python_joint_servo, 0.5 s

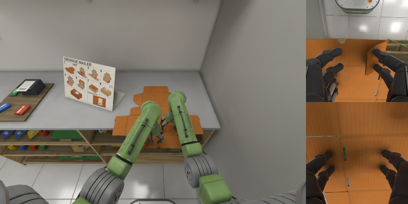R joints -10 4 44 59 50 -135 -30, 539 -117 867, 1 0 -100, 0 100 0, 99, tips 18 -58 147, 18 57 147, -18 58 147, -18 -59 146. L joints -27 -21 81 44 48 -131 -15, 443 8 896, 0 0 -100, 0 100 0, 61, tips 18 40 147, 18 -38 146, -18 -37 146, -18 45 147. Torso joints 732. Base. Head 0 48. Camera 110 -1 1578, 67 0 -74, 0 -100 0
right.servo_j([-0.175, 0.068, 0.766, 1.031, 0.878, -2.353, -0.523])
right.gripper.move(0.099)
right.move_thumb(0.018, -0.058, 0.147)
right.move_index(0.018, 0.057, 0.147)
right.move_middle(-0.018, 0.058, 0.147)
right.move_ring(-0.018, -0.059, 0.146)
left.servo_j([-0.479, -0.358, 1.407, 0.767, 0.838, -2.290, -0.254])
left.gripper.move(0.061)
left.move_thumb(0.018, 0.040, 0.147)
left.move_index(0.018, -0.038, 0.146)
left.move_middle(-0.018, -0.037, 0.146)
left.move_ring(-0.018, 0.045, 0.147)
torso.move(0.732)
base.move(0.000, 0.000, 0.000)
head.move(-0.002, 0.839)

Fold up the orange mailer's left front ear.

right.servo_j([-0.176, 0.072, 0.749, 1.027, 0.867, -2.336, -0.531])
right.gripper.move(0.104)
right.move_thumb(0.018, -0.059, 0.146)
right.move_index(0.018, 0.061, 0.147)
right.move_middle(-0.018, 0.059, 0.146)
right.move_ring(-0.018, -0.055, 0.147)
left.servo_j([-0.512, -0.310, 1.325, 0.753, 0.786, -2.206, -0.274])
left.gripper.move(0.060)
left.move_thumb(0.019, 0.038, 0.146)
left.move_middle(-0.018, -0.038, 0.146)
left.move_ring(-0.018, 0.037, 0.147)
